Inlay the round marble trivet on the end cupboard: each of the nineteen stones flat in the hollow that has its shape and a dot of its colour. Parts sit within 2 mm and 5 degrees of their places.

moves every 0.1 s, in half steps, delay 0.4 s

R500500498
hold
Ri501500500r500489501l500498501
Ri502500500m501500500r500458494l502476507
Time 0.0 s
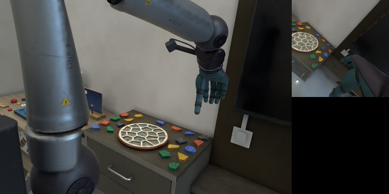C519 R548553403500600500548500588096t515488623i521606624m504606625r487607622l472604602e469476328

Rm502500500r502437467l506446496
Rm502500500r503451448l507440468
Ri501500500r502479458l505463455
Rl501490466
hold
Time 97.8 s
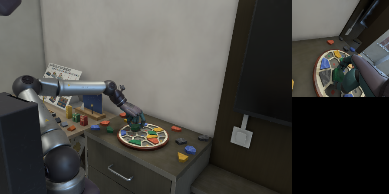C519 R496624504513599508596489475038t515518624i524571625m506571625r490542556l478541551e389566455

R497502495497500504500
R497502495495500507500
R500502498492500513500
R502504498491500515500
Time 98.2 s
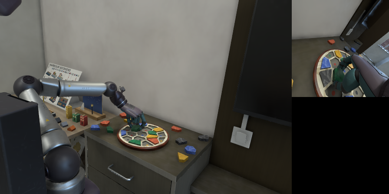C519 R497625504513599507597488477038t515518624i524571625m506571625r490542556l478541551e389567456

R502502498492500513500
hold
hold
Rt498514498r500501500
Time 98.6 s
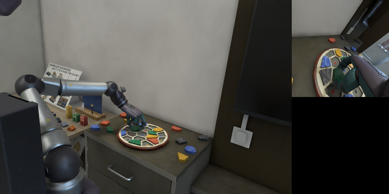C519 R497626504509600504597492477038t516519624i524572625m506572625r490542556l478541551e390566456

hold
hold
Rt499507499i500496500m500496499
Rt500500499i500500501m500499500r500499500
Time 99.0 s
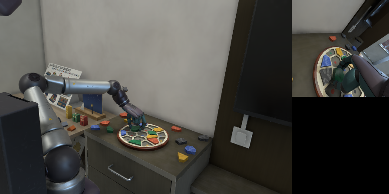C519 R497626504505600500597495477038t516519624i524572625m506572625r490543556l478541551e394564458

R498496498t500498500i500502500m500502500
R500494498t500496500i500504500m500504500
R502480498t500493500i499507499m500508499r500499502l500499501
R507468505t499496500i499506499l501498505
R522466536502498500500r500499506l500499504
R537474571500496500500i500501500m500501500r500499504l500499503
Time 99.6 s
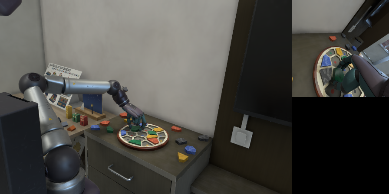C519 R497626503505600500597495477041t516518624i524574626m506573626r490542556l478541551e394564458

R539484610500488502500t500501500l500500502
R525490630500482502500r500500502
R488492632500472502500l501500502e542520541
R448494617500464502500r500500502e513514518
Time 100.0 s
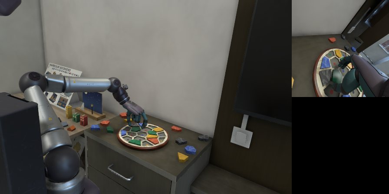C519 R497622505505600501597495478054t515512624i523581625m506581625r490541559l478540554e395563458

R404496581499460504500r500500502l500500502e472498483
R374498540499460504500l500500502e445482450
R358496499501464504500r500500502e424470423
R355498468499468504500e416468405
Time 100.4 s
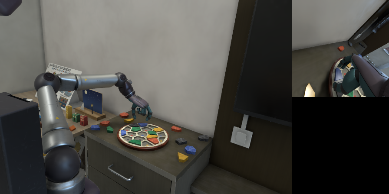C519 R502620524504600500599496486053t515513624i524581625m506581625r490541563l478539557e405565467

R361500447500474502500
R365504431500478502500
R371508420500482502500
R378512413500484502500
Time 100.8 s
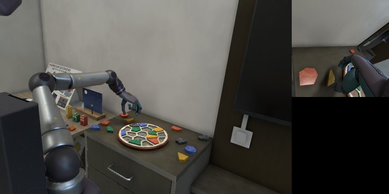C519 R484620534502600500600498508053t515513624i524581625m506581625r491540565l479539559e398564461

R393516411500488502500
R410518416
R434518430498496502500
R458520448
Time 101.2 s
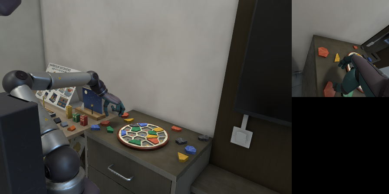C519 R461620525501600501598499521053t515513624i524581625m506581625r491540566l479539559e385559443

R477514470
hold
hold
hold
